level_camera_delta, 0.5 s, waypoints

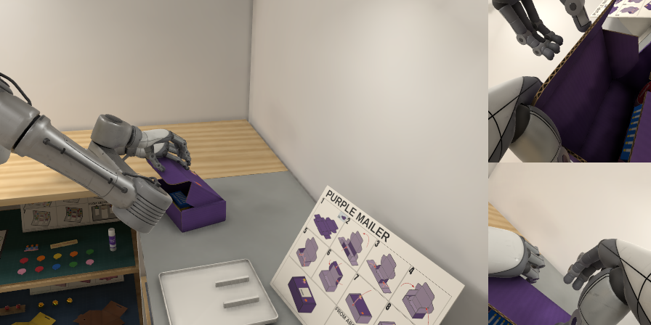R -205 621 1324, 38 90 21, 73 -43 52, 54, tips 13 15 134, 25 86 136, 7 86 135, -12 86 131. L -202 706 1432, 64 73 22, -76 58 30, 69, tips 12 -10 134, 25 -93 136, 7 -96 135, -11 -97 131. Base. Camera 817, 1 43 91, 100 -3 0

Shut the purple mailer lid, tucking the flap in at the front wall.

R519557509501500499480t501515498i500489499m500493499r500496500 L501510502499500500524t497522496i500497500m500500500r501500500 B500500500
